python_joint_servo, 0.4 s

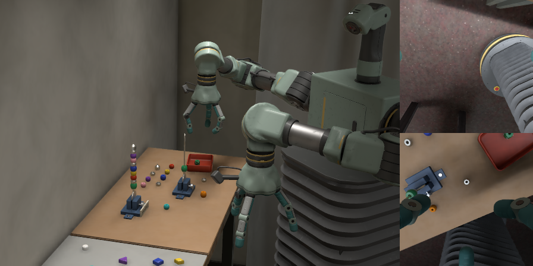R joints 129 102 -105 132 -140 147 -16, 241 -469 190, 0 0 -100, -98 19 0, 72, tips 0 -51 147, 36 21 143, -34 20 142. L joints 102 36 -92 101 -117 114 -63, 495 170 202, 0 0 -100, 0 -100 0, 142, tips 0 82 147, 71 -41 147, -71 -41 147. Torso joints 330. Base. Camera 1225 1135 844, -49 -81 -34, -86 51 2
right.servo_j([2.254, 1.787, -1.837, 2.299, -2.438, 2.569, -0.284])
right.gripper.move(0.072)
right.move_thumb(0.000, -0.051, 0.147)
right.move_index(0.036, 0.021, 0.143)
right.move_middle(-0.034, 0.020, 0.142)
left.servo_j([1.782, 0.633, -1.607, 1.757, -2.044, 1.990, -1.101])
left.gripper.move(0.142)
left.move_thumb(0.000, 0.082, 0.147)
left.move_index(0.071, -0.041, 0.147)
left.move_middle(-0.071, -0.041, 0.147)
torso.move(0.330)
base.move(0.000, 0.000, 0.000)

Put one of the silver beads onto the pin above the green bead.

right.servo_j([2.240, 1.865, -2.063, 2.334, -2.417, 2.265, 0.139])
right.gripper.move(0.039)
right.move_thumb(0.000, -0.033, 0.135)
right.move_index(0.020, 0.012, 0.132)
right.move_middle(-0.021, 0.012, 0.133)
